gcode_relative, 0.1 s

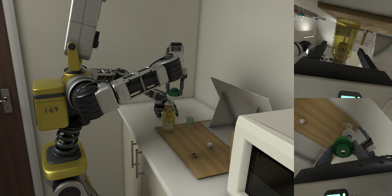R 498 -3 1129, 0 0 -100, -66 75 0, 57. L 488 41 996, -31 -94 -14, 95 -31 0, 92. Base. Camera -68 -926 1428, 39 87 -30, 91 -41 1

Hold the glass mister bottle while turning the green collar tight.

T1 G91 G1 X-5.0 Y3.3 Z-1.5 A0.0 B0.0 C0.0 S51.4
T2 G91 G1 X-2.4 Y-8.6 Z-0.9
